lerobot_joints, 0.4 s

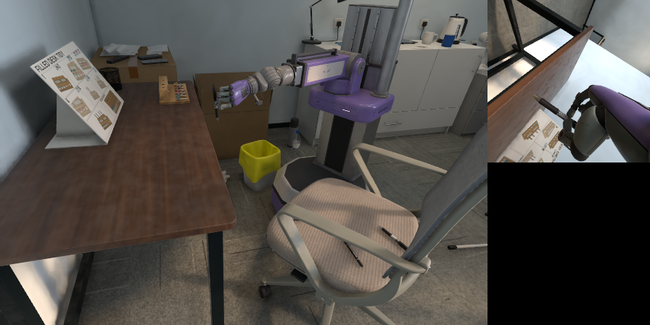R joints 3 91 19 -38 -17 -49, 753 -111 870, 61 -77 -19, 77 63 -10, 0, tips 19 37 104, 20 57 105, 7 32 70, -8 28 64, -17 31 56. Torso joints 423. Base. Camera 1380 673 1229, -61 -60 -52, -71 70 3
{"j1.pos": 3.3, "j2.pos": 91.3, "j3.pos": 19.5, "j4.pos": -37.8, "j5.pos": -17.2, "j6.pos": -48.9, "grip.pos": 0, "thumb_x.pos": 19.5, "thumb_y.pos": 37.3, "thumb_z.pos": 104.1, "index_x.pos": 20.4, "index_y.pos": 56.5, "index_z.pos": 104.6, "middle_x.pos": 6.9, "middle_y.pos": 32.4, "middle_z.pos": 70.0, "ring_x.pos": -7.7, "ring_y.pos": 28.5, "ring_z.pos": 64.1, "little_x.pos": -16.7, "little_y.pos": 31.3, "little_z.pos": 56.2, "t1.pos": 422.7, "forward.pos": 0.0, "left.pos": 0.0, "turn_left.pos": 0.0}

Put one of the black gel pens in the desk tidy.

{"j1.pos": 10.0, "j2.pos": 92.2, "j3.pos": 19.0, "j4.pos": -49.6, "j5.pos": -5.0, "j6.pos": -37.1, "grip.pos": 0, "thumb_x.pos": 20.1, "thumb_y.pos": 46.0, "thumb_z.pos": 97.6, "index_x.pos": 20.9, "index_y.pos": 48.7, "index_z.pos": 100.4, "middle_x.pos": 6.8, "middle_y.pos": 31.7, "middle_z.pos": 70.7, "ring_x.pos": -7.9, "ring_y.pos": 28.6, "ring_z.pos": 63.3, "little_x.pos": -16.2, "little_y.pos": 31.4, "little_z.pos": 57.0, "t1.pos": 422.7, "forward.pos": 0.2, "left.pos": 0.1, "turn_left.pos": 0.0}
